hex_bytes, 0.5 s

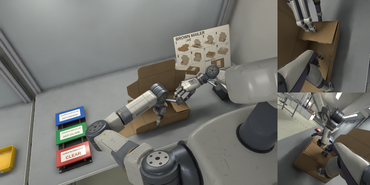R 206 785 659, -39 91 -13, -86 -41 -30, 47, tips 15 16 124, 24 80 125, 6 77 124, -10 40 66, -22 39 60. L 77 829 554, -18 89 -41, -34 -45 -83, 63, tips 17 8 123, 15 -97 125, 6 -43 75, -10 -40 66, -21 -38 60. Base. Camera 868, -4 74 68, 100 5 0

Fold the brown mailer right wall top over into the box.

7FC7F78BABC67F58028118008008008008008007FF80480E80080080080080080080080080080080080053B80080080080780F801800800800800800800800800800800800800
